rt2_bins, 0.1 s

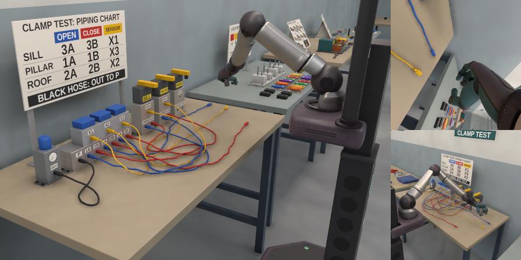R 605 -335 144, -7 -74 -67, 100 -10 0, 13, tips 17 27 107, 18 67 108, 6 44 74, -10 40 66, -21 39 59. Base. Camera -214 1517 671, 45 -82 -37, -87 -49 2

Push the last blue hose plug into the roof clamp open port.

0 129 128 127 128 128 128 221 128 128 128 128 128 128 128 128 128 128 128 128 128 128 128 128 128 128
